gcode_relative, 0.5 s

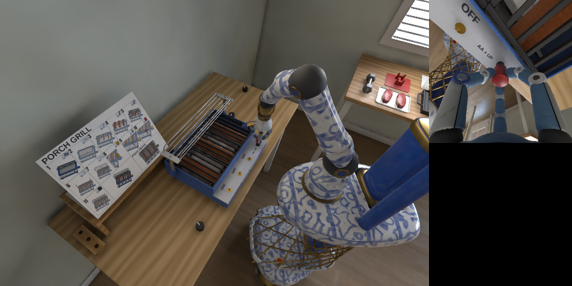R 278 -281 138, -4 -2 -100, -19 -98 2, 24, tips 0 -20 146, 17 10 146, -18 9 147. Base. Camera 500 485 1020, 0 -63 -77, -100 -4 3

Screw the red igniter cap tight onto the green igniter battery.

G91 G1 X0.7 Y-0.4 Z-0.3 A-1.3 B-1.7 C-54.9 S9.1
